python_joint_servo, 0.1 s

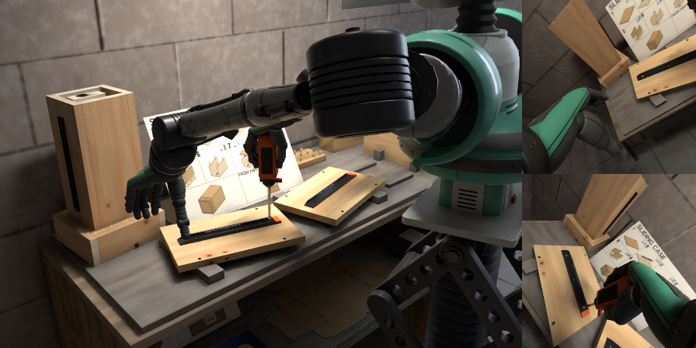R joints 87 18 -92 114 44 -89 88, 412 72 1036, 6 -2 -100, 99 15 5, 34, tips 1 19 123, 22 66 124, 6 71 125, -12 76 122, -28 83 110. L joints 34 111 -47 121 98 -34 2, 394 398 1040, -1 -1 -100, -97 26 1, 96, tips 15 12 123, 21 -106 124, 4 -106 125, -13 -107 122, -28 -104 102. Torso joints 340. Base. Camera -207 944 1454, 54 -75 -38, -82 -58 -3
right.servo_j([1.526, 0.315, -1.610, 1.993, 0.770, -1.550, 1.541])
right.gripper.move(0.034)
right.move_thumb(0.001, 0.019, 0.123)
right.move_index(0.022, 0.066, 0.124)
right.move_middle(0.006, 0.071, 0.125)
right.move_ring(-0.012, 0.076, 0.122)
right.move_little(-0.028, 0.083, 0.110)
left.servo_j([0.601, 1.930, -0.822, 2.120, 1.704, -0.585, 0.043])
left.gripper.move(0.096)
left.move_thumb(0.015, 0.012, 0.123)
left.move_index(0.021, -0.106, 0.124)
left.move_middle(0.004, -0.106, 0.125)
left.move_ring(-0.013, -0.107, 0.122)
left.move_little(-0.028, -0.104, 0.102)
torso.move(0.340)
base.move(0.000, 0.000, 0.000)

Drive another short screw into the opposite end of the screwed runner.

right.servo_j([1.507, 0.315, -1.629, 1.983, 0.747, -1.533, 1.546])
right.gripper.move(0.019)
right.move_thumb(0.008, 0.060, 0.109)
right.move_index(0.021, 0.049, 0.119)
right.move_middle(0.005, 0.058, 0.121)
right.move_ring(-0.011, 0.071, 0.121)
right.move_little(-0.028, 0.082, 0.110)
left.servo_j([0.597, 1.920, -0.816, 2.112, 1.701, -0.593, 0.044])
